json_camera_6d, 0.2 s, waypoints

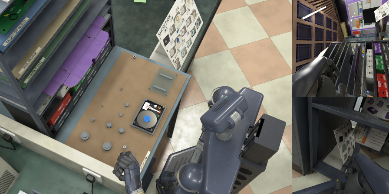R 104 561 2078, -25 73 64, -93 -36 5, 10, tips 18 29 108, 18 64 108, 6 43 74, -10 40 65, -21 39 59. L -111 234 1234, -78 -41 47, -37 91 17, 10, tips 17 -29 106, 18 -65 107, 6 -43 74, -10 -40 66, -21 -39 60. Base. Camera 2359, 3 -48 -88
{"right": {"position": [0.104, 0.561, 2.078], "rotation": [-0.271, 0.583, -0.766, -0.930, -0.364, 0.051], "gripper": 0.010, "thumb": [0.018, 0.029, 0.108], "index": [0.018, 0.064, 0.108], "middle": [0.006, 0.043, 0.074], "ring": [-0.010, 0.040, 0.065], "little": [-0.021, 0.039, 0.059]}, "left": {"position": [-0.111, 0.234, 1.234], "rotation": [0.503, 0.042, 0.863, -0.370, 0.913, 0.171], "gripper": 0.010, "thumb": [0.017, -0.029, 0.106], "index": [0.018, -0.065, 0.107], "middle": [0.006, -0.043, 0.074], "ring": [-0.010, -0.040, 0.066], "little": [-0.021, -0.039, 0.060]}, "base": [0.000, 0.000, 0.000]}

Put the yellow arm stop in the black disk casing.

{"right": {"position": [0.104, 0.561, 2.077], "rotation": [-0.090, 0.707, -0.702, -0.973, -0.212, -0.089], "gripper": 0.011, "thumb": [0.017, 0.029, 0.107], "index": [0.017, 0.065, 0.108], "middle": [0.006, 0.043, 0.074], "ring": [-0.010, 0.040, 0.065], "little": [-0.021, 0.039, 0.059]}, "left": {"position": [-0.111, 0.234, 1.235], "rotation": [0.503, 0.042, 0.863, -0.370, 0.913, 0.171], "gripper": 0.010, "thumb": [0.017, -0.029, 0.106], "index": [0.017, -0.064, 0.107], "middle": [0.006, -0.043, 0.074], "ring": [-0.010, -0.040, 0.066], "little": [-0.021, -0.039, 0.059]}, "base": [0.000, 0.000, 0.001]}
